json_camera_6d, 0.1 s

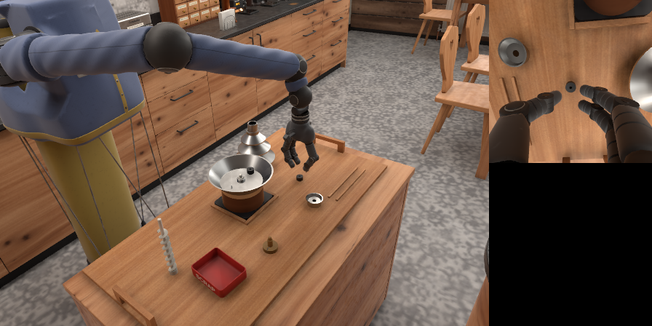R 202 3 1372, 8 83 55, -67 -36 64, 30, tips 0 -27 176, 15 26 178, -15 25 178. Base. Camera 863, -8 -83 -55
{"arm": {"position": [0.202, 0.003, 1.372], "rotation": [-0.735, 0.424, -0.530, -0.674, -0.363, 0.644], "gripper": 0.030, "thumb": [0.000, -0.027, 0.176], "index": [0.015, 0.026, 0.178], "middle": [-0.015, 0.025, 0.178]}, "base": [0.000, 0.000, 0.000]}

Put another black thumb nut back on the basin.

{"arm": {"position": [0.203, 0.013, 1.378], "rotation": [-0.730, 0.429, -0.532, -0.678, -0.357, 0.643], "gripper": 0.030, "thumb": [0.000, -0.027, 0.177], "index": [0.015, 0.025, 0.178], "middle": [-0.015, 0.025, 0.178]}, "base": [0.000, 0.000, 0.000]}
